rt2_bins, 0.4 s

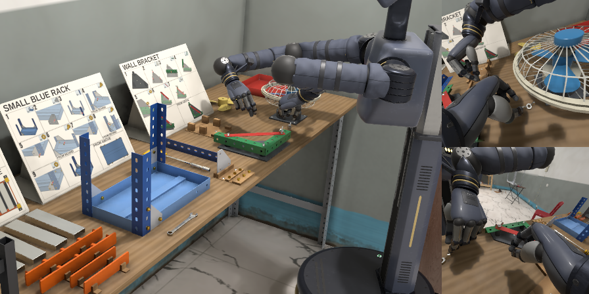R 498 -108 885, -47 12 -88, -25 93 26, 0, tips 9 44 124, 22 48 122, 6 43 69, -10 42 61, -21 40 55. L 358 -173 856, -6 -35 -93, -97 25 -3, 6, tips 15 -32 125, 15 -62 125, 6 -44 74, -10 -40 66, -21 -39 59. Base. Camera 464 2002 1638, 6 -92 -39, -99 -9 5

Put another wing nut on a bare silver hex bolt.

0 128 128 128 128 128 128 255 129 128 128 127 127 128 128 128 128 128 128 128 128 128 128 129 128 123 128 128 128 238 128 128 128 128 128 128 128 128 128 128 128 128 128 128 128 128 128 128
